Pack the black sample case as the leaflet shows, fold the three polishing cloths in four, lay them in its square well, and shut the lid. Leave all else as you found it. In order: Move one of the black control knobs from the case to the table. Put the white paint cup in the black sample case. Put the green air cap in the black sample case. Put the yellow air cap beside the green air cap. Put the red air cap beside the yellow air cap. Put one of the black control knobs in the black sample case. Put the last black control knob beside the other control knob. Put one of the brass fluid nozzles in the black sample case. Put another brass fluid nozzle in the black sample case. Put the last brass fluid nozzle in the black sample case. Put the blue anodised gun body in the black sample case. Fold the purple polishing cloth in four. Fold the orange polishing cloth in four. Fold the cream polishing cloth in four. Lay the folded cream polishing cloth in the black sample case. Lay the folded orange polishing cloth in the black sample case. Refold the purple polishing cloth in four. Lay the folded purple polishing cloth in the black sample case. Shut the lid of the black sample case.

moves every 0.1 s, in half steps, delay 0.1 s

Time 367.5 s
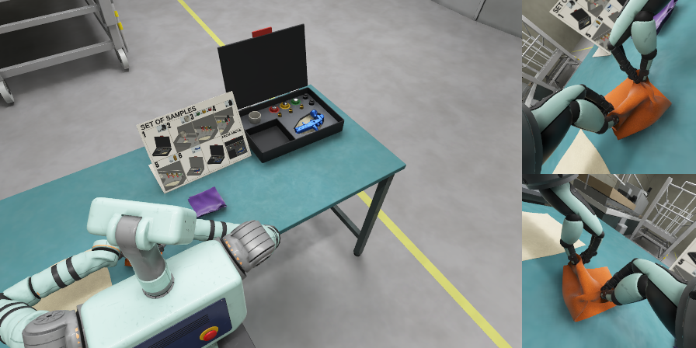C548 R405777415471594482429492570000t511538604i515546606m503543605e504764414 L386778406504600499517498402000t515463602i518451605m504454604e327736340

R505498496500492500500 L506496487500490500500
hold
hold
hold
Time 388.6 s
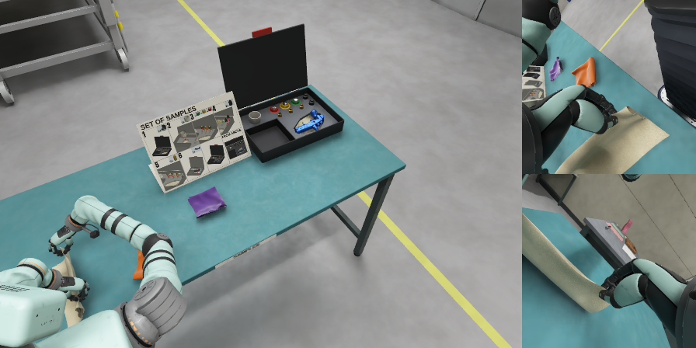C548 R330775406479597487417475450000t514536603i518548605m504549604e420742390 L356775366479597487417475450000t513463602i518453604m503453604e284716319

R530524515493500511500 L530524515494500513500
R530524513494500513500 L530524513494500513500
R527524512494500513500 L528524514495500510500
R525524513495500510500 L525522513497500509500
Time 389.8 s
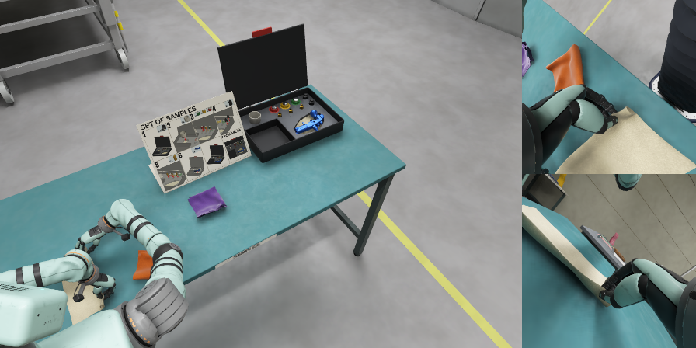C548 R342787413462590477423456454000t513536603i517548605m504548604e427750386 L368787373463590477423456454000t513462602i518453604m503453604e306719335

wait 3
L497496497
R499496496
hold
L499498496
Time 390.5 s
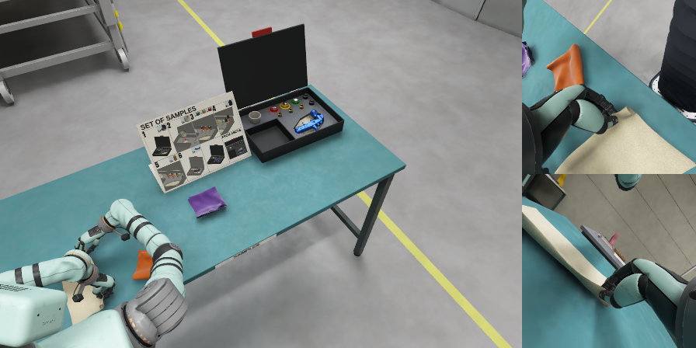C548 R342787413463590477423456454000t513536603i517548605m504548604e427750386 L367787373463590477423457454000t513462602i518453604m503453604e305719335

hold
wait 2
R502498499t501512495i500490496 L504496499t502490496i499509497
R504498501t500503499i501495498m500499500 L504496501t501498499i499504499m501500500
R506496500t500494501i501501500m499502501 L504498501t500507501i499498500m500496501
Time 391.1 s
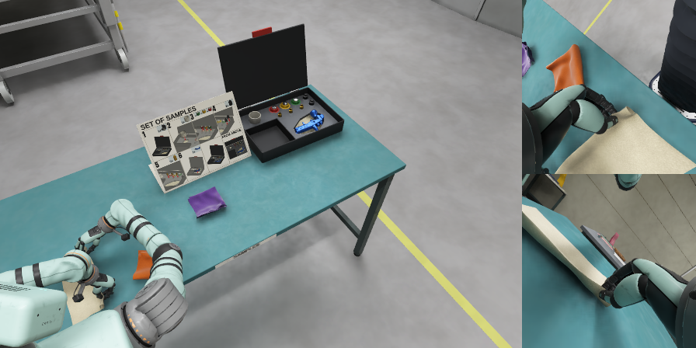C548 R342788414463590477423456453000t513536603i517548605m504548604e427750386 L368787373463590477423457454000t513463602i518453605m503453604e306719335

R506496500t499491502i501504501m499503501 L507498502t500510502i499496501m500495502
R507496502t499487502i500508501m500506501 L507496502t500514502i500492501m500493501
R509496503t500494501i500504500m500503500 L507496502t500508502i500495501m500497501
R512498504t500495500i500504500m500504500 L512498504t500505500i500496500m500497500
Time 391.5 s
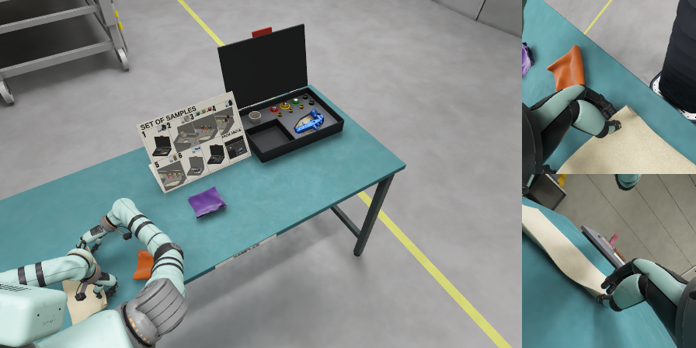C548 R344787414463590477423456454014t513526605i518553606m503553606e427750387 L369787374463590477423456454014t513474604i518447605m503447605e307719336

R515498506t500499500i500501500m500501500 L515498506t500502500m500498500
R517498507t500498500i500502500m500502500 L515498508i500498500m500498500
R517498507t500498500i500502500m500502500 L517498507t500502500i500498500m500498500
R517494507 L517496507
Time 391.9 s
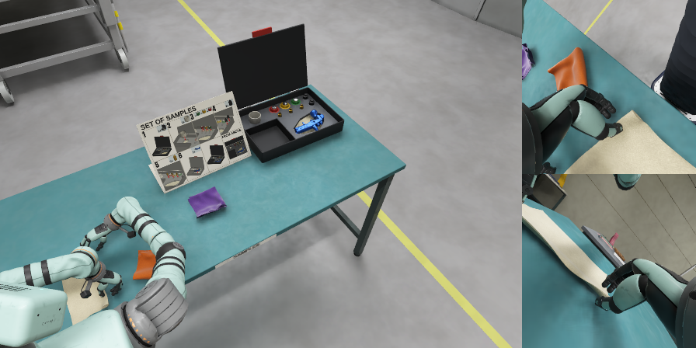C548 R347788417462590477423456454019t513524605i518555605m503555605e429750387 L373788376463590477423456454020t513477604i518444605m503445605e310720337

R516490505t500498500i500502500m500502500 L517492507t500502500i500498500m500498500
R512482504503500497500 L514484504503500497500i500499500
R509474503504500492500t500498500i500502500m500502500 L508476504504500494500t500502500i500498500m500498500
R506470500504500492500 L503470501504500492500i500499500
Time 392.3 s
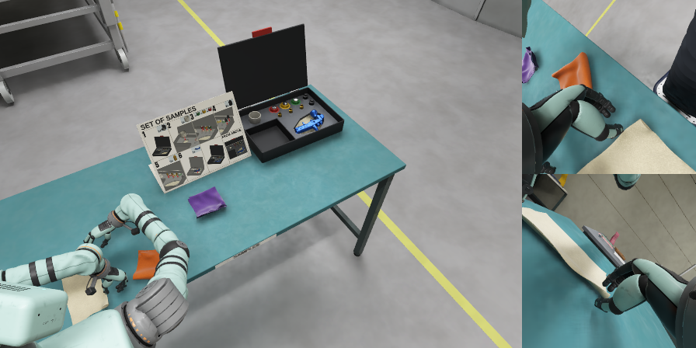C548 R351785419464591478422458453023t513522604i518557605m503557605e432749388 L376786378464591478422458453023t512479604i518443605m503443605e314719338

R506470498504502492500t500498500i500502500m500502500 L496470499506498492500t500502500i500498500m500498500
R504472492503512489500 L485472494508486491500i500499500
R503476489500524487500t500498500i500502500m500502500 L474476492507474489500t500502500i500498500m500498500
R503478484498530488500m500501500 L465478490504468488500i500499500m500499500
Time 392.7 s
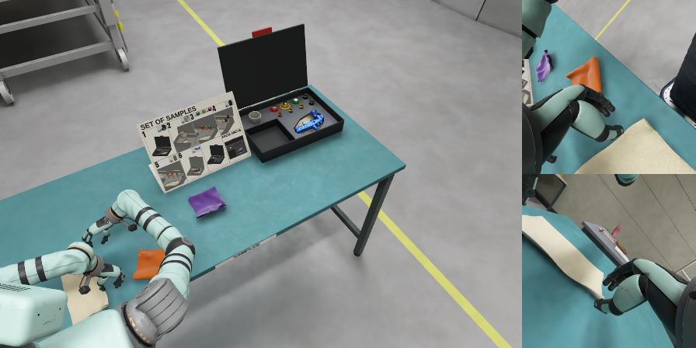C548 R352780418470594483416466458027t512520604i518559605m503559605e436748390 L374780378472594481423466446027t512480604i518441605m503441605e309717337

R503478482498530488500t500498500m500501500 L462478487504468488500t500502500i500499500m500499500
R501478483497530486500i500501500 L460478488506468487500i500499500m500499500
R501478483497530486500t500498500i500501500m500502500 L460480488506468487500i500498500m500498500
R501480483498530488500i500501500m500501500 L460480488505468490500i500499500m500499500
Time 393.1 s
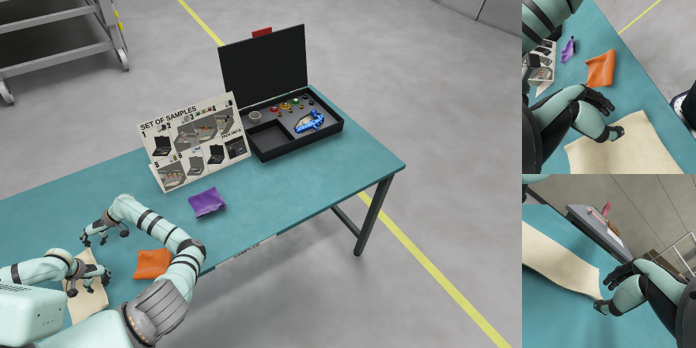C548 R353776415477596488405475480030t512518604i518561605m503561606e445748389 L366776376486597480437476426030t512482604i518439605m503439605e297716330

R501480485498530488500t500498500i500502500m500502500 L460480488505468490500t501502500i500499500m500499500
R503480484499530485500 L461482490507468489500i500499500m500499500e459510459
R502482480498530488500 L463484491507470489500
R501488477496532493500 L463490496505468490500
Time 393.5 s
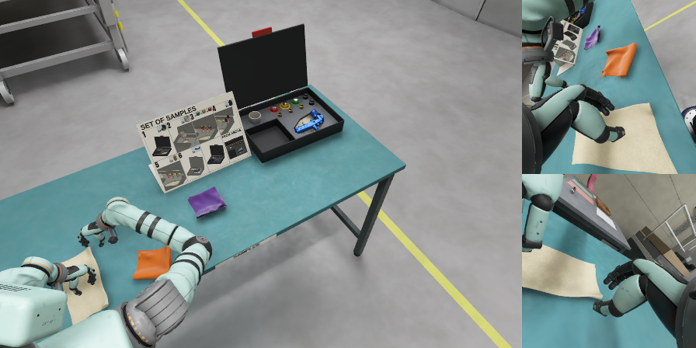C548 R354772412484598492401484503034t512516604i518563605m503563606e449746390 L358772374499598483455484412033t513484604i518438605m503438605e287716322

R502494474492532496500 L462496500506466492500
R504498473491532497500 L463500504506466494500
R505502471491532497500 L464502506506466494500
R504502469491532497500 L464502506506466494500
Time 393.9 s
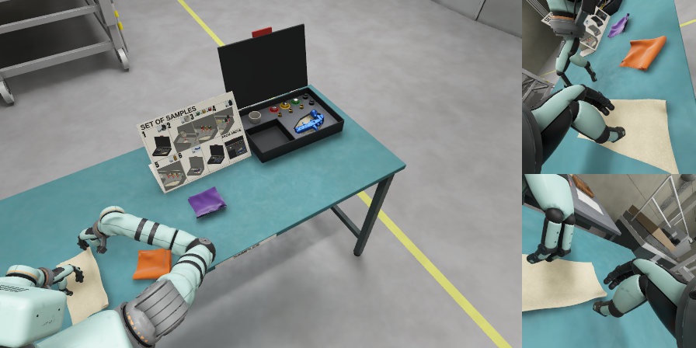C548 R354772407485598490405489529034t512516604i518563605m503563606e452747389 L350772375510599489479491403034t513484604i518437605m503437605e281718314

R504500469491532497500t501499500 L464502506506466494500t500501500i500499500m500499500
R504502469491532499500 L464502506506466492500
R503502470491532499500 L464500506506466494500
R503502470491532497500 L463502504506466494500
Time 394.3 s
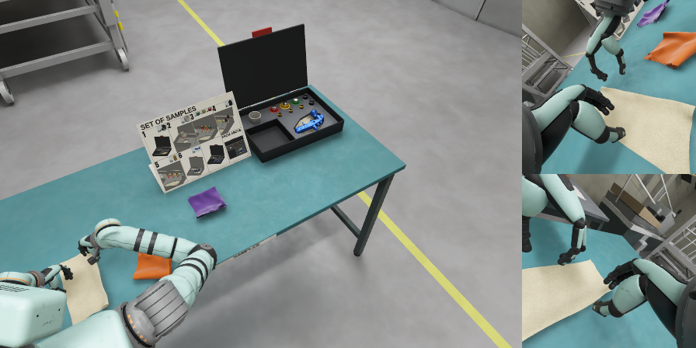C548 R355773400484598487415493552035t513516604i518563605m503563606e453750386 L342772377517598496505496400035t513485604i518437606m503437605e278721308

R505500471491530497500i500501500m500501500 L466502505504466494500
R504500475493528498500 L470500506504470494500
R504500480495524497500 L476500504505476496500
R503500482496516499500 L482500502504482499500
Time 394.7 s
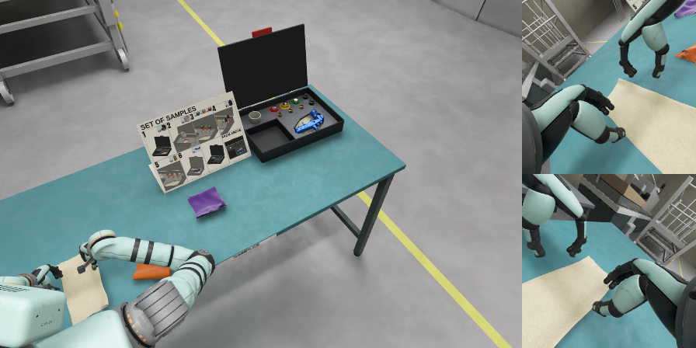C548 R356773395482597485429498570036t513515604i518564605m503564606e452754383 L335773378522597505529498404036t513485604i518437606m503436605e276724304

R503498489497510499500 L487500500502488499500
R502498493497506499500 L496498499502494499500
hold
hold
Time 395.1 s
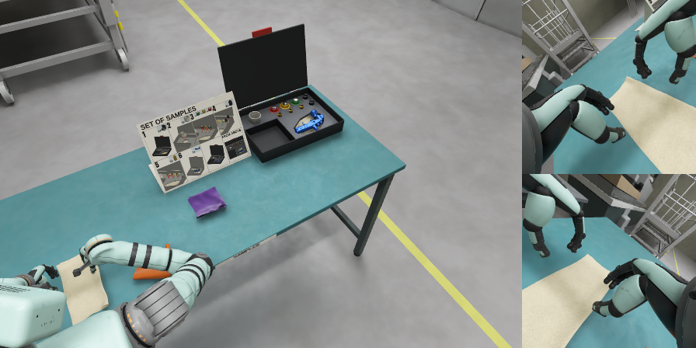C548 R356774393482597484434500575036t513515604i518564606m503564606e450756381 L332774379522597508536499407036t513485604i518437606m503436605e276726302

hold
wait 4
R497508497502500499500 L501502497
R492522494504500501500 L503508495503500503500
R491526492506500500500 L500512494504500505500
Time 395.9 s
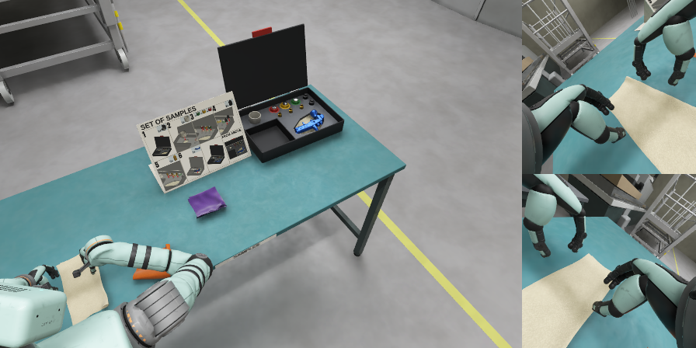C548 R355775393482597485434500575036t513515604i518564606m503564606e450757381 L332774379522597509536500407036t513485604i518437606m503436605e276726302

R492524490506500500500 L500512494503500503500
R491524492504500501500 L500510494503500503500
R491524492504500501500 L500510494503500503500
R491524492505500503500 L500510494503500503500
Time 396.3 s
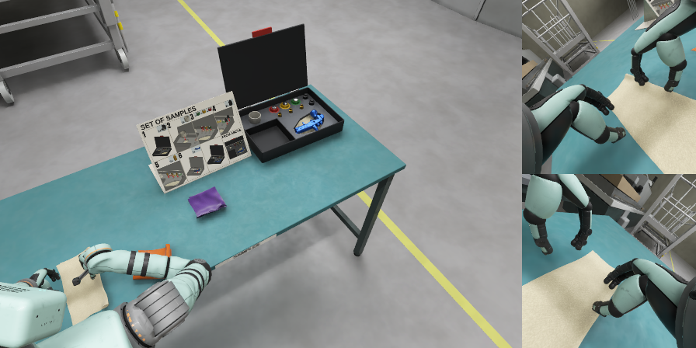C548 R353782391482598488434497575036t513515604i518564606m503564606e449759378 L332777378519598511536504407036t513485604i518437606m503436605e277729301

R491524492504500501500 L500510494504500505500
R494522494504500501500 L500508494
R496518493504500501500 L501508496501500504500
R496512495 L501506496
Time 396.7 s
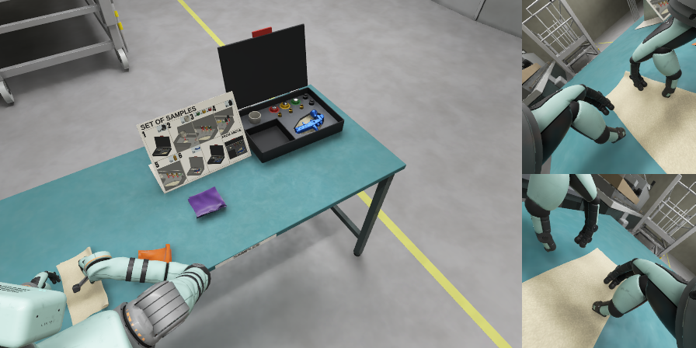C548 R351787390481598492434494575036t513515604i518564606m503564606e448762375 L332780377516598513536506407036t513485604i518437606m503436605e277731300

R497506497503500501500 L499502498503500501500
L499498498e496494501
Le497492505
hold
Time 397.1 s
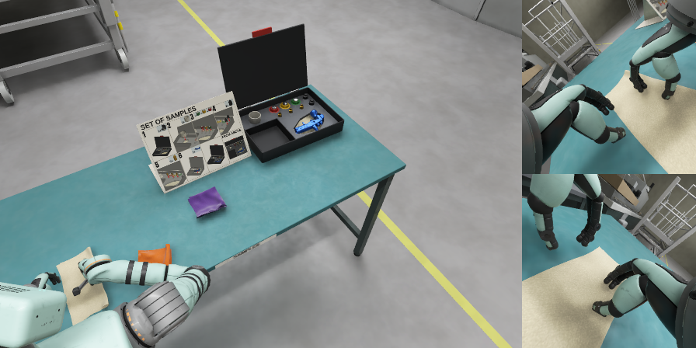C548 R351789390481598493434492575036t513515604i518564605m503564606e448763374 L332781377515598514536508407036t513485604i518437606m503436605e277731300

R502498499
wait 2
R501498497
R499500498
hold
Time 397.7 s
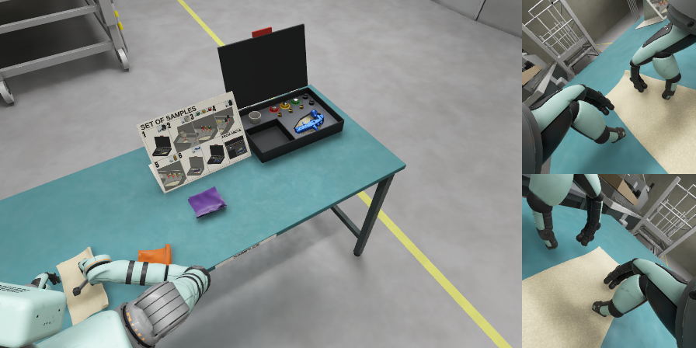C548 R351789390481598493434492575036t513515604i518564605m503564606e448763374 L332781377515598514536508407036t513485604i518437606m503436605e277731300

hold
R501498497
R506500500
R509500503
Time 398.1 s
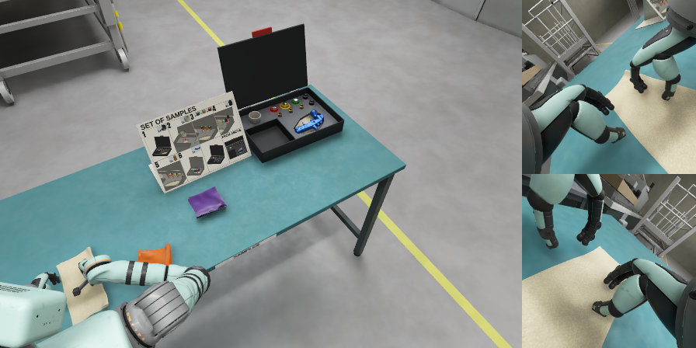C548 R351790390481598493434492575036t513515604i518564606m503564606e448763374 L332781377515598514536508407036t513485604i518437606m503436605e277731300

R510500505
R510500505
R512502504t498499500
R512502504
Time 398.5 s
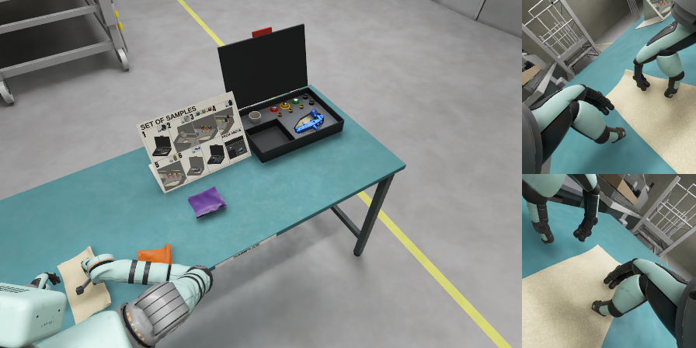C548 R353790391481598493434492575035t514516604i518564605m503564606e450763374 L332781377515598514536508407036t513485604i518437606m503436605e277731300

R510502505
R510504505 L502498499
R513504506t497498501
R513504506
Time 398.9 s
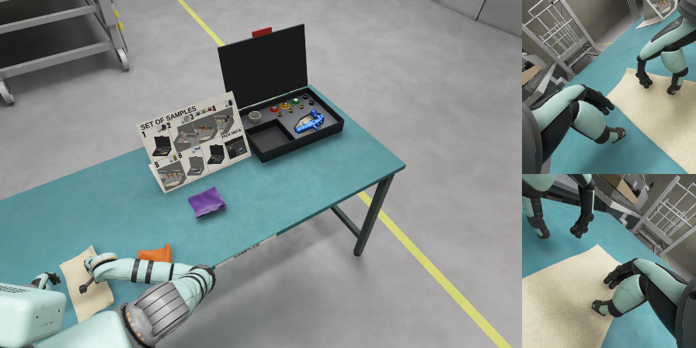C548 R354790392480598493434492575035t515516604i518564605m503564606e452762375 L332781377515598514536508407036t513485604i518437606m503436605e277731300

Rt496497501
R504504501t495497500
hold
Rt494496500
R502502499t494496500
R503494501 L502496506
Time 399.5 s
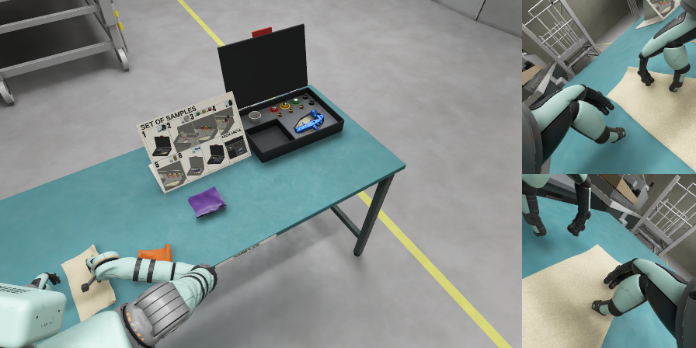C548 R356790393481598493434493575035t514516605i518564606m503564606e453762375 L332781377515598514536508407036t513485604i518437606m503436605e277731300

R501484504 L502494512
R498476507t499498500 L501494516498500501500
R495474510t503501500 L501494521
R491480518500498500500 L499496528499504503500
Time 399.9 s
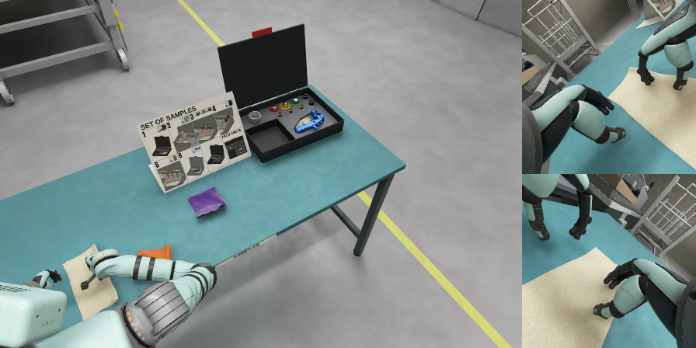C548 R356788394481598493434493575038t509513605i518564606m503564606e453761376 L332781379515598514536507407036t513485604i518437606m503436605e278731302

R489484529498494501500t503501500i500501500 L497496535496506506500t500501500i500499500m500499500
R485486539497494503500 L497496541494504506500
R486490540495494504500m500501500 L497498543496504506500
R486490540497494503500 L497498543496504506500t500501500
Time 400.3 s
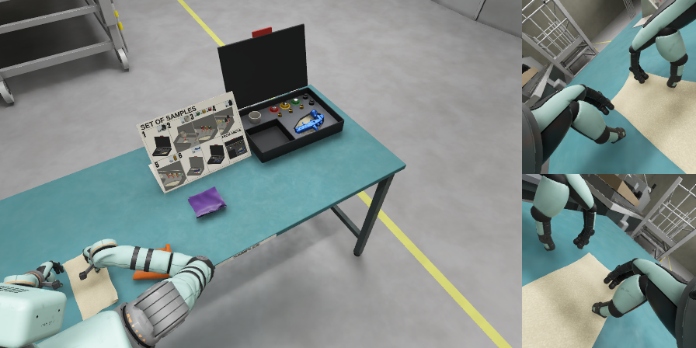C548 R353784401480598491432493573038t512514605i518564605m503564606e451757381 L331781387513599509533505406037t513485604i518436606m503436605e280729308

R484488541497494505500 L495496544496504506500i500499500m500499500
R483488539497494505500 L495496544496506506500
R485488539497494503500t500499500i500501500m500501500 L497498543496506506500t500501500i500499500
R487490536499494503500 L496498537496504506500
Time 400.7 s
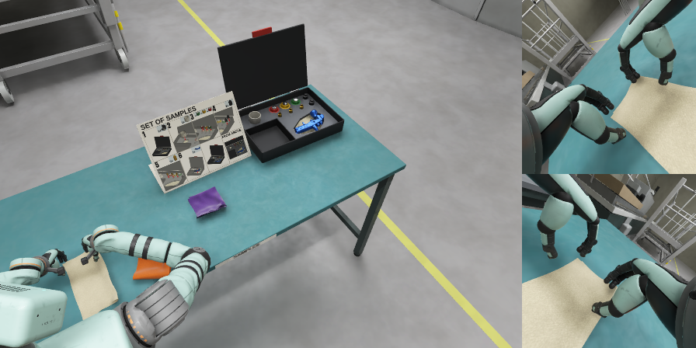C548 R349783410478597487429493570038t512514605i518565605m503565606e448753385 L330781397509600505529502404038t513486604i518435605m503435605e285726316

R489492529499496503500 L496496531497502505500
R492492520499498503500 L499496522499502503500
R496494512 L500496513499502503500
R499496504500498500500 L499496504
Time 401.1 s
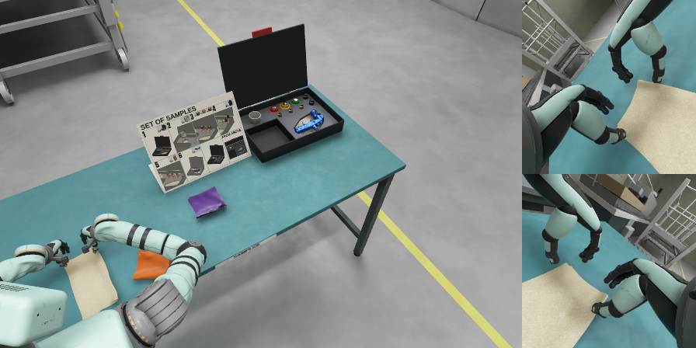C548 R346781417477596485426493567040t512513605i518565605m503566606e445750388 L329781404506600501527500404039t513486604i518435605m503435605e289725321

R500496500
hold
hold
R499508498 L501508497
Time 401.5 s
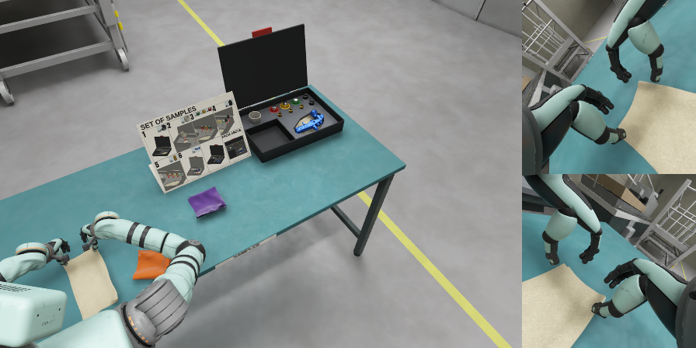C548 R346781418477596484426493567040t512513605i518565605m503566606e444749389 L329781406505600501526500403039t513487604i518435605m503435605e290724322

R499518498 L501520497e505506503
R499522498500502500500 L501522497
R499520498 L503522497499500498500
R497516499 L503518497
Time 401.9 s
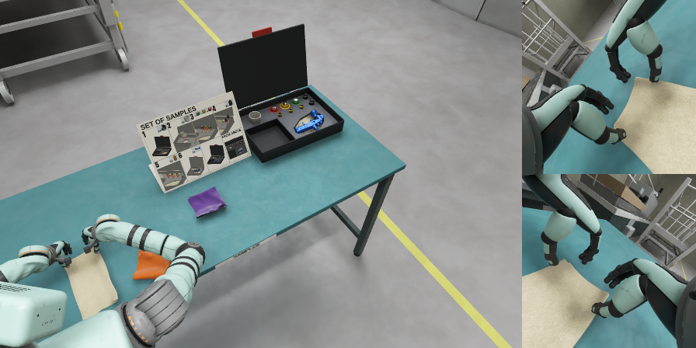C548 R346786418477596484426494567040t512513605i518565605m503566606e444751388 L329786406505600501526499403039t513487604i518435605m503435605e291726322

R497514499501500502500 L501516497
R499510498 L501512497
R499504498 L501506497
hold
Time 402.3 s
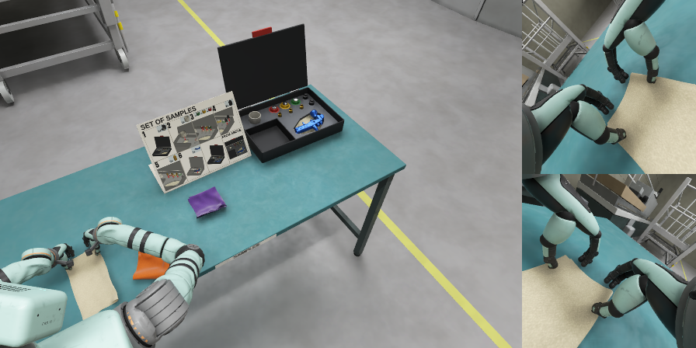C548 R345789418476596484426493567040t512513605i518565605m503566606e444752386 L329789406506600500526499403039t513487604i518435605m503435605e292728322

R501498497
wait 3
R499500498 L501500497
R499502498 L501504497
R499502496 L499504498
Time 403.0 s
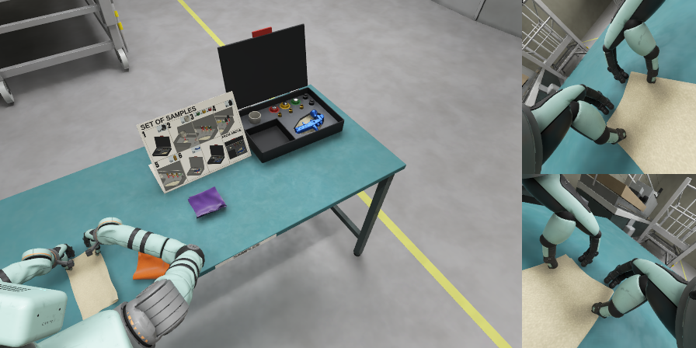C548 R345789418476596484426493567040t512513605i518565605m503566606e443752386 L329790406506600500526499403039t513487604i518435605m503435605e292728322

L499504498
R499500496 L501506497m500499500
R499502498
hold
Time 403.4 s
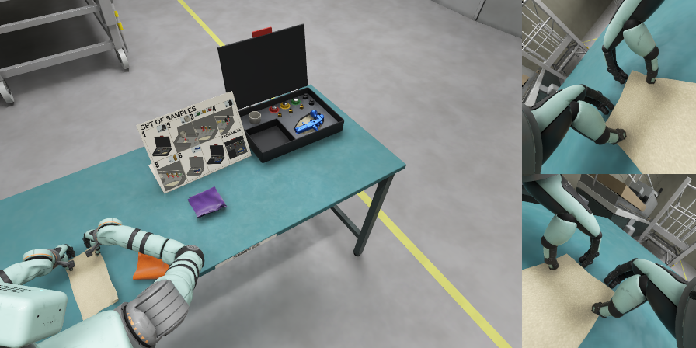C548 R345790418477596484426493567040t512513605i518565605m503566606e443752386 L329791406505600501526499403039t512487604i518435605m503435605e293729322

R499504498
hold
L499506498t500501501
Rt500499500 Lm501499501
Lt501501501
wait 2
Rt500502500i500498500m500499500 L501506497t500498500i500502500m500500501
R501504496t500508499i500494499m500496499 L503506495t500492499i500506499m500502500
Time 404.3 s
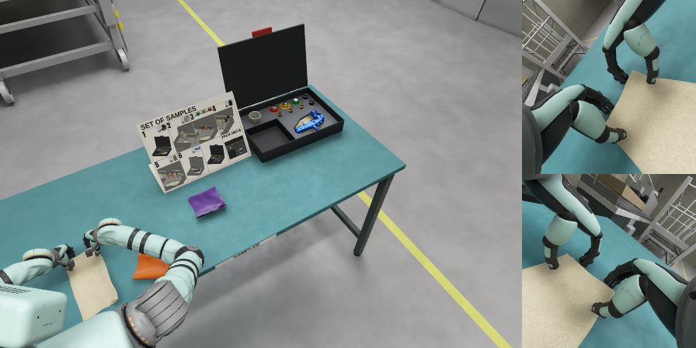C548 R345790418477596484426493567039t513513604i518565605m503566606e443752386 L329790406506600500526499403039t513487605i518435605m504435605e293729322

R503504495t501513498i499491499m500495499 L502506493t501486497i500509498m500504499
R503502495t501519496i499488498m500493498 L501504491t502480495i499512497m500507498
R503502495t501516496i499490498m500493499 Lt502483496i499510498m500508499
R504502494t501512497i500492498m500492499 L500502494t501489497i500507499
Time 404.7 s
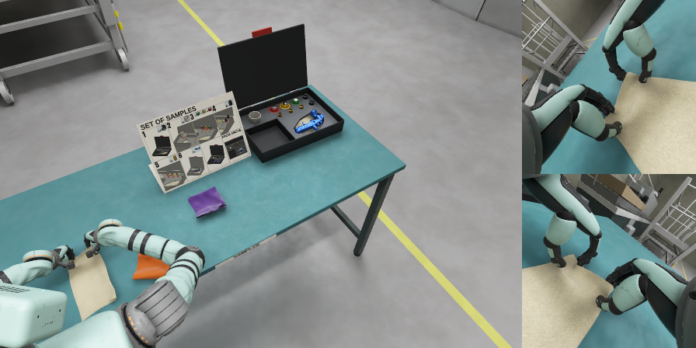C548 R346791417477596484426493567016t514529602i517554604m503560604e444753386 L330791405506600500526499403016t514471602i517446603m504440604e292729322

R504502494t500507498i500494498m500493499 L503502491t500493498i500505499m500505500
R504502492 L503502491i500504499m500505500
R504502492t500504499i500496499m500495500 L501502491t500496499i500504499
R504502494t500504499 L502504493i500504499m500504500
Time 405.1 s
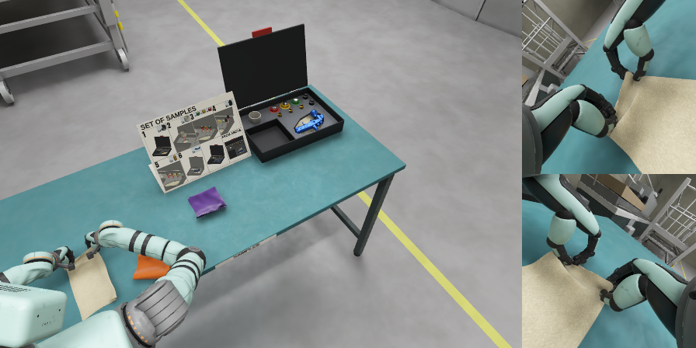C548 R346791417476596485426493567001t514536600i517548602m503553602e445753385 L330791404505600501526499403001t514463599i517452602m504446603e292730321

R504502494t500505499i500495499m500497500 L502504493t500496499i500505499
R504504494i500495499m500497501 L501504491m500503501
R504504494t500505499i500494499m500497501 L501504491t500496500i500504500m500502501
R504504494t501506498m500497500 L501504491t501495499i500504499m500502501
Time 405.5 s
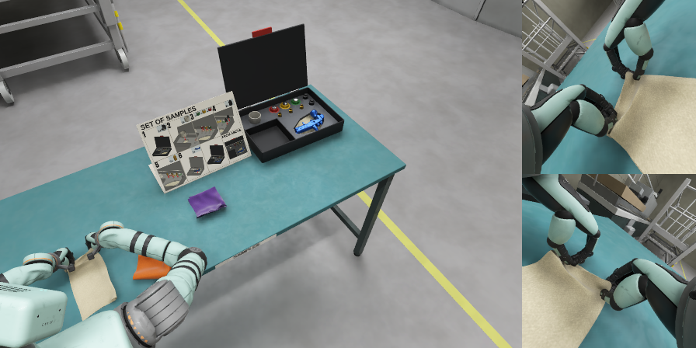C548 R347791416476596485426492567000t514538600i517547603m504550602e445754385 L330791403505600501526499403000t514461599i517454602m504450602e291730321

R504506494i500493498m500497500 L501506491i500505499m500502501
R506506494t501507497m500497500 Lt501494498i499506498m500503500
L499506492t501494498
R504504494i499493497m500498501 L501506491t501493498i499507498m500502500
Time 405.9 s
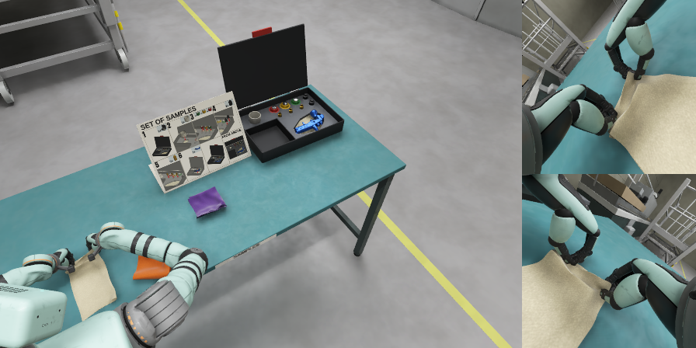C548 R348791415476596485426492567000t514538601i518547604m504547602e446754385 L331791402506600501526500403000t513461601i517455603m504453603e291730320

R504506494i499492497 Lt502493497
Rt501508497 L500506494m500502500
Lt502492497i500508498
hold
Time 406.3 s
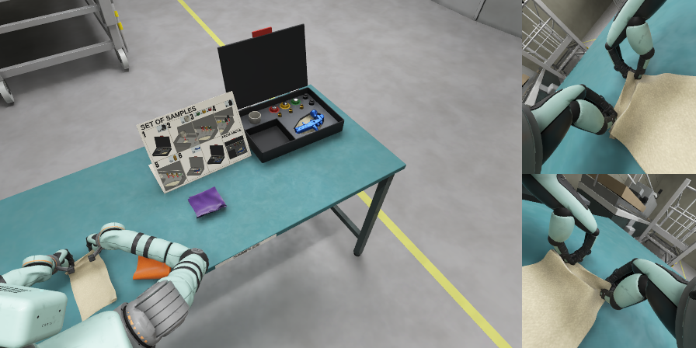C548 R348791415476596485426492567000t514538601i518547604m504547602e447754384 L331791401506600501526500403000t512461601i517455603m504454603e291730320

Rm500497500 Li500508497m500502499
Lt502491496i500508497m500503499
R500498500500500500500 L500498500500500500500
hold
Ri499491497 Lt503490496
Rt501509497
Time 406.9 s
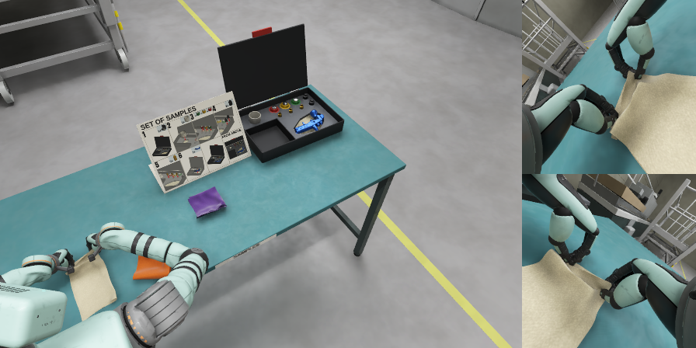C548 R348791415476596485426492567000t514538601i518547604m504545602e447754384 L331791401506600501526500403000t512461601i518456604m504455603e290730320

Li499508496
Rm500498500 L501496497t501509503i500496501m500497502
Rt501510496i500490496m500497500 L500486500i500495502
L498476501501500502500t500510503i500494502m500496502
L500474500503500501500i499497500
